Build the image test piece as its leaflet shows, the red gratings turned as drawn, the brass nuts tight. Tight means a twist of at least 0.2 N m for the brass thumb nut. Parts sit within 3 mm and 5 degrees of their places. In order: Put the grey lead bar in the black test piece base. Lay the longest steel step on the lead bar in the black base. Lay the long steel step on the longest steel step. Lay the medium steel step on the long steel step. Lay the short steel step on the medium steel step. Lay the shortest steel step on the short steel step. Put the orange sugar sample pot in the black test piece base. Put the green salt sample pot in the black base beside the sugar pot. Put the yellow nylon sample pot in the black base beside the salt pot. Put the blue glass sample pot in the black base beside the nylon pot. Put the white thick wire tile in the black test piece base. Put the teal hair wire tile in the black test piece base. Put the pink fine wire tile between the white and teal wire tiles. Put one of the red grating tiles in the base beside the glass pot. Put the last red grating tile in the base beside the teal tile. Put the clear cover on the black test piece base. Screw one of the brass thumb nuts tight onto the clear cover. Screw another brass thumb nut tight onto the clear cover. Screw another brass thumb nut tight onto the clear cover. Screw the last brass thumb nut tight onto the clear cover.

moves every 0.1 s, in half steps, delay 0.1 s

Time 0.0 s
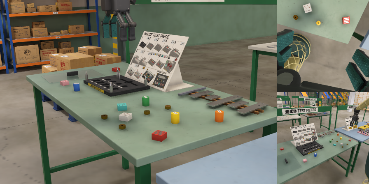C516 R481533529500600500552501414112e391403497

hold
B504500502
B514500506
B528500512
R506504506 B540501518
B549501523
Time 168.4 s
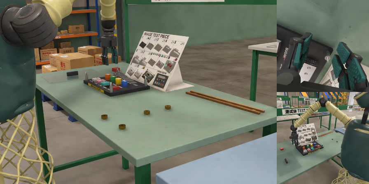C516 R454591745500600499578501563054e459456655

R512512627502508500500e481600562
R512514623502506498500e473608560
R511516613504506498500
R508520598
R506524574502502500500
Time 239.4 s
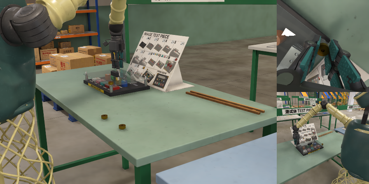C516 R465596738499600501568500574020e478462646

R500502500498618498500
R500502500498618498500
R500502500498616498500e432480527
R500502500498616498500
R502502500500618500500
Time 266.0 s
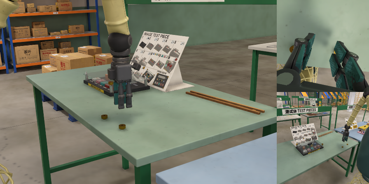C516 R480595550499600501539501408044e459424517

R497534434496480498500e518516499
R500534474e517518535
R500520496498500500500e509512533
R500504502e501502516
Re498500506
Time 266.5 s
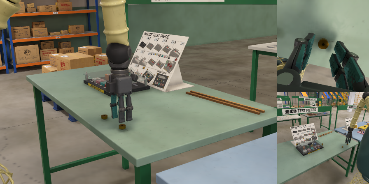C516 R480603538500600500551501414044e464428514

hold
hold
R500506502
R500516500
R500528498
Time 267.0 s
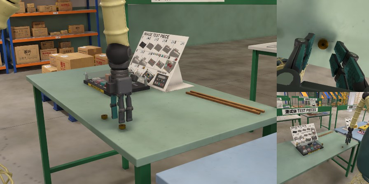C516 R480604538500600500551500414044e464428516

R500534500
R500528500
R498518500
R498508500
hold
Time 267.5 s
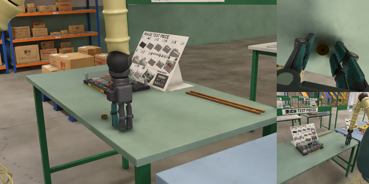C516 R480611538500600500551500414044e468434525

hold
R500500500500500500460
R498500500500500500460
R498498500500500500460
R500498500500500500468
hold
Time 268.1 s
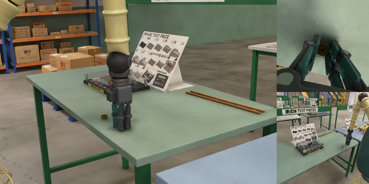C516 R480611538500600500551500414021e468434526

hold
hold
hold
R498496500
R498486500
R500472500
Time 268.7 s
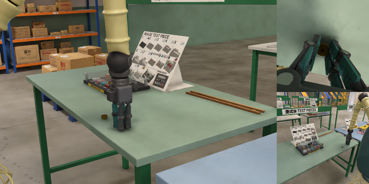C516 R480611538500600500551500414021e468434525

R500452500
R498440500e468458426
R498458500e478474450
Re494494480
R500500502498500500500
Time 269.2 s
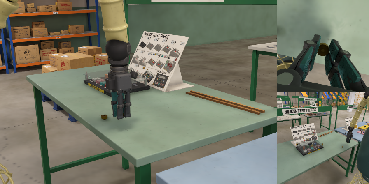C516 R480599538500600501551501414021e462426512

hold
hold
hold
hold
R503490514500492500500e501498482
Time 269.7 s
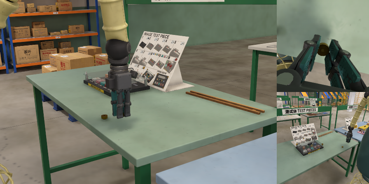C516 R480599538500600500551500414021e462426512

R506480532500482500500e500498472
R511476563500464500500e506506477
R516478597500446500500e521520482
R519484617500432500500e535534487
R521488619502424500500
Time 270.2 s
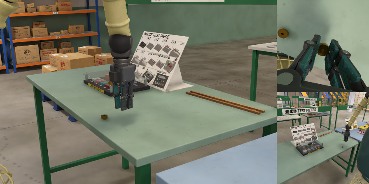C516 R482595551500600499572500431021e464427508

R521490617502418500500
R521490617502414500500
R519490619502408500500e553562510
R519490617502408502500e551564514
R519492611502408502500e544562529
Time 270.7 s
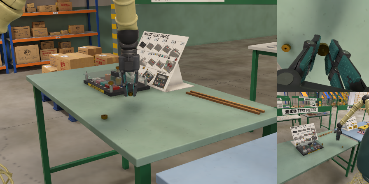C516 R488592584500600499600500504021e476441509

R519492609502408500500e537560537
R519490611502408500500e532556544
R517490611502408500500e528556552
R519492613502406500500e525556558
R519492615502406500500e519556565
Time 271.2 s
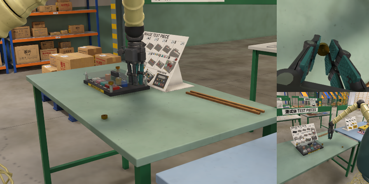C516 R493589611500600499568501574021e486457521

R519492617502410500500e513556569
R519490619502414500500e508554576
R520490621502418500500e502554580
R519492619502422500500e495554585
R519498617502430498500e489554587
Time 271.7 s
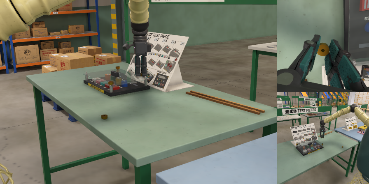C516 R500586646499600499481501598021e490473541

R516502607504444498500
R510512577502464500500
R505518542502484498500
R503512516
R500504502
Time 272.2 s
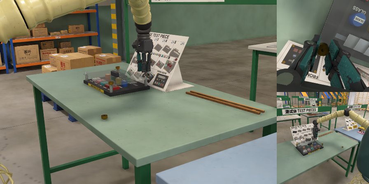C516 R504587670500600499440500580021e486485560

R498502498500500500500
hold
R500502502
R504510506
R509518507
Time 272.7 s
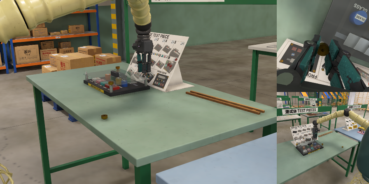C516 R504588671500600500440500580021e486486561

R506520506
R502514502
R498510498
R498508500
R500508500
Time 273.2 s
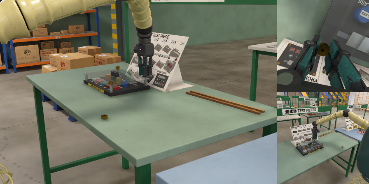C516 R505593672500600500440500580021e486489563

R500508500
R498510500
R498512500
hold
hold
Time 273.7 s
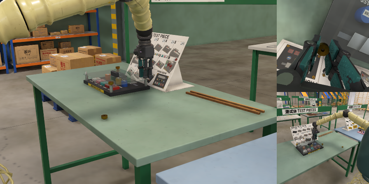C516 R505595672500600500440500580021e486490564

R498504500500544500500
R498502500500590500500
R498502500500606500500
R498502502500606500500
R498502502500606500500
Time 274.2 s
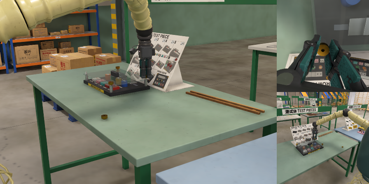C516 R505595672500600500490500599021e483485566

R498502502500606500500
R498502502500608500500e478476522
R498502502500610500500
R500502502500610500500
R500502502500610500500
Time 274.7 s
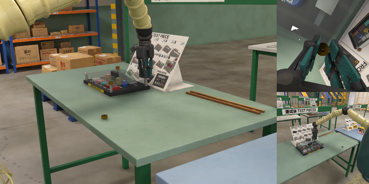C516 R505595672500600500580500560021e477478572

R500502502498612500500e466476531
R500502502498614500500
R500502502500616500500
R500502502500618498500e459478535
R500502502500618498500
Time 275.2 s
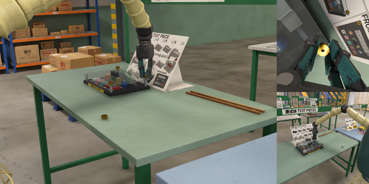C516 R505595672500600500591501457021e467470581

R500502502500618500500
R500502502500616500500
R500502502500616498500
R500502502498616498500e451494540
R500502502500616500500
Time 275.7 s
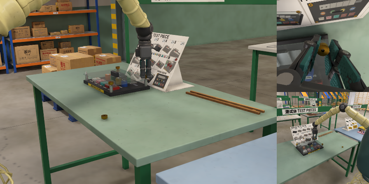C516 R505595672500600500511500401021e454465591

R500502500500616500500
R500502500498616500500
R500502500498616498500
R500502500498618498500
R500502502500604500500
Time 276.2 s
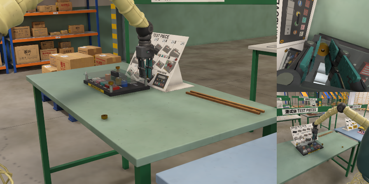C516 R505595672500600500410500456021e441465601

R500502502500558498500
R500502500498518498514
R500500500500502500512
R500500502500484500500
R500498500500438500500e528492478
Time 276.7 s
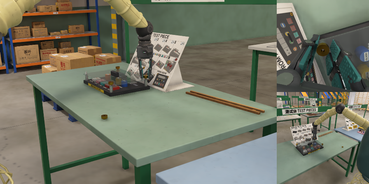C516 R505595672500600500400500504026e434467606

R498498500500398500500
R500498500500386500500
R500500500500384500500e553496460
R500500500500382500500
R500500498500384500500
